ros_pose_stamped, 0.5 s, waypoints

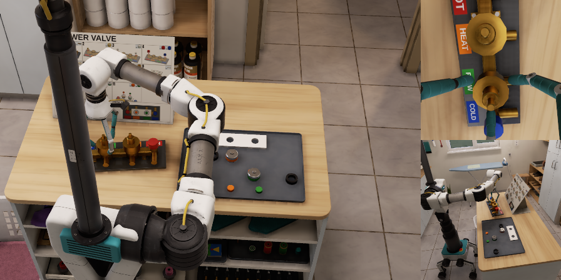R 505 179 72, -1 0 -100, -95 30 0, 61, tips 0 -37 199, 32 19 200, -32 19 199. Base. Camera -690 -415 1495, 66 14 -74, 21 -98 1
pose: {position: {x: 0.5046, y: 0.1790, z: 0.0719}, orientation: {x: 0.590, y: -0.808, z: -0.001, w: 0.002}}
gripper: {position: 0.0614}
thumb: {thumb_x: 0.0000, thumb_y: -0.0372, thumb_z: 0.1993}
index: {index_x: 0.0318, index_y: 0.0185, index_z: 0.1996}
middle: {middle_x: -0.0321, middle_y: 0.0188, middle_z: 0.1993}
base: {forward: 0.0000, left: 0.0000, turn_left: 0.000}

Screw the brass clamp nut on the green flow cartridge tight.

pose: {position: {x: 0.5053, y: 0.1797, z: 0.0712}, orientation: {x: 0.964, y: -0.268, z: -0.001, w: -0.001}}
gripper: {position: 0.0616}
thumb: {thumb_x: 0.0000, thumb_y: -0.0367, thumb_z: 0.1994}
index: {index_x: 0.0321, index_y: 0.0188, index_z: 0.1996}
middle: {middle_x: -0.0319, middle_y: 0.0186, middle_z: 0.1994}
base: {forward: 0.0000, left: 0.0001, turn_left: 0.000}
